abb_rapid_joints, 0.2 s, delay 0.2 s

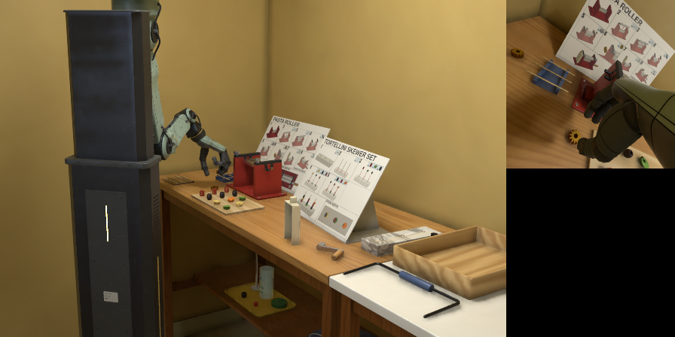R joints -2 14 89 -31 -83 55, 641 -77 919, 0 0 -100, 57 -83 0, 39, tips 19 27 148, 31 85 150, 9 85 150, -13 49 80. Torso joints 776. Base. Camera -1761 -804 1523, 95 22 -23, 23 -97 1
MoveAbsJ [-1.7,14.0,89.5,-30.9,-82.6,55.5], vmax, fine, tool0;
g_MoveTo 38.5;
Set_thumb [19.2,27.4,148.4];
Set_index [31.0,84.6,149.5];
Set_middle [8.5,85.4,149.7];
Set_ring [-13.3,48.7,79.7];
Set_torso [776.4];
Set_base [0.0,0.0,0.0];

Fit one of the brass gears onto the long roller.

MoveAbsJ [-1.4,13.4,85.3,-30.7,-78.1,58.0], vmax, fine, tool0;
g_MoveTo 38.0;
Set_thumb [18.6,27.0,148.2];
Set_index [31.1,84.9,149.5];
Set_middle [9.3,84.7,150.0];
Set_ring [-13.3,48.7,79.8];
Set_base [0.1,0.0,0.0];
